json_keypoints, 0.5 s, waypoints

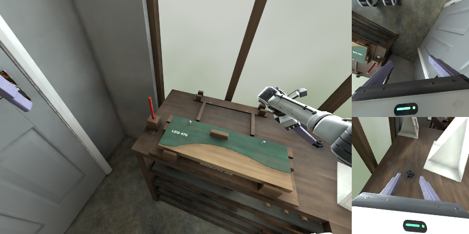R 442 -630 57, -40 -74 -54, -88 47 0, 66. L 430 351 337, 20 -1 -98, -11 99 -3, 128. Base. Head -9 46. Camera 150 -12 548, 69 -10 -72, -15 -99 0
{"right": {"points": [489.3, -541.0, 122.0, 479.6, -650.1, 56.7, 403.7, -609.2, 56.5]}, "left": {"points": [406.3, 351.6, 454.6, 422.0, 424.5, 334.9, 438.7, 277.5, 339.1]}, "base": [0.0, 0.0, 0.000], "head": [-0.149, 0.800]}

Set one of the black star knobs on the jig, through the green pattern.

{"right": {"points": [461.9, -592.3, 83.9, 453.2, -701.4, 18.5, 376.9, -661.3, 18.4]}, "head": [-0.147, 0.799]}
